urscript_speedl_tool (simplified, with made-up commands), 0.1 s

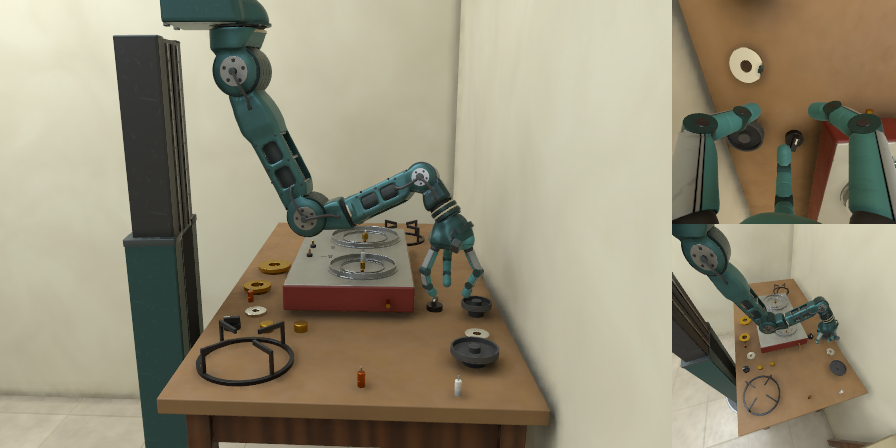R 239 438 1175, -1 100 1, -82 -1 58, 62, tips 0 -39 153, 34 20 153, -34 19 153. Base. Camera 527, 0 24 97, 100 1 0

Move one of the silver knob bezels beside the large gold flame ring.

speedl(in_tool([0.047, -0.197, 0.098, -0.01, -0.01, 0.22]), a=5)
rq_move(148)
set_thumb([0.000, 0.000, 0.000])
set_index([0.000, 0.000, 0.000])
set_middle([0.000, 0.000, 0.000])
set_base([0.000, 0.000, 0.00])
